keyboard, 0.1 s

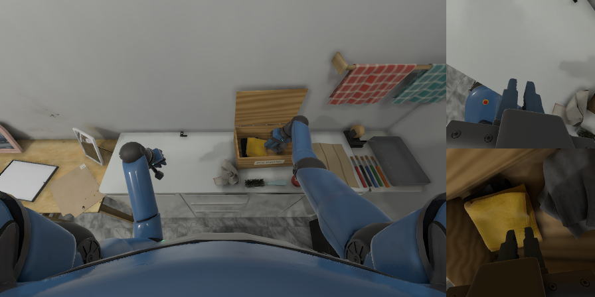R 254 809 528, -46 89 3, 87 46 -15, 14. L -283 698 356, 7 95 31, 87 -21 45, 13. Base. Head 0 58. Camera 882, 0 85 53, 100 0 0

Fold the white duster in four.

R> d2 r6 l1
